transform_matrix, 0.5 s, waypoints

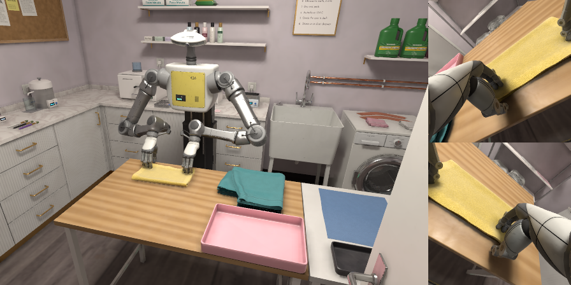R 438 -109 25, 0 0 -100, 100 3 0, 43, tips 14 22 134, 25 81 136, 6 82 136, -11 81 131. L 433 107 24, 1 0 -100, -100 -3 -1, 44, tips 14 -21 134, 25 -81 135, 6 -82 135, -11 -81 132. Base. Camera 1629 556 730, -89 -23 -40, -25 97 2
right matrix: -0.033 0.999 0.002 0.438 0.999 0.033 0.003 -0.109 0.003 0.002 -1.000 0.025; gripper: 0.043; thumb: 0.014 0.022 0.134; index: 0.025 0.081 0.136; middle: 0.006 0.082 0.136; ring: -0.011 0.081 0.131
left matrix: 0.025 -1.000 0.010 0.433 -1.000 -0.025 0.003 0.107 -0.002 -0.010 -1.000 0.024; gripper: 0.044; thumb: 0.014 -0.021 0.134; index: 0.025 -0.081 0.135; middle: 0.006 -0.082 0.135; ring: -0.011 -0.081 0.132
base: 0.000 0.000 0.000

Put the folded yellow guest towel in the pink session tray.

right matrix: -0.024 1.000 0.005 0.405 1.000 0.024 -0.002 -0.110 -0.002 0.005 -1.000 0.024; gripper: 0.044; thumb: 0.014 0.021 0.134; middle: 0.006 0.080 0.136; ring: -0.012 0.081 0.131
left matrix: 0.020 -1.000 0.008 0.401 -1.000 -0.020 0.000 0.107 0.000 -0.008 -1.000 0.022; thumb: 0.014 -0.020 0.134; index: 0.025 -0.082 0.136; middle: 0.007 -0.080 0.135; ring: -0.011 -0.082 0.132
